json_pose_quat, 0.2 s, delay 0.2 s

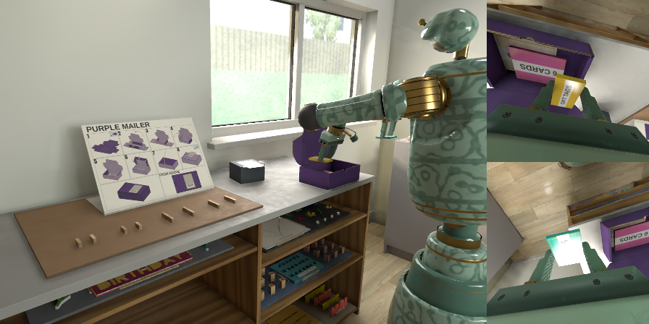R 446 -261 206, 13 0 -99, 0 100 0, 54. L 517 77 126, 32 3 -95, -8 100 0, 50. Base. Camera -395 1175 440, 79 -57 -23, -59 -81 1
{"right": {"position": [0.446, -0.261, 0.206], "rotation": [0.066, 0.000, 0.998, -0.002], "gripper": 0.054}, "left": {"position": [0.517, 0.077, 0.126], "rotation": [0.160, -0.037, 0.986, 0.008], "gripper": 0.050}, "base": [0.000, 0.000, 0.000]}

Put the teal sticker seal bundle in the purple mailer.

{"right": {"position": [0.445, -0.260, 0.206], "gripper": 0.046}, "left": {"position": [0.536, 0.029, 0.102], "rotation": [0.173, -0.038, 0.984, 0.004], "gripper": 0.040}}
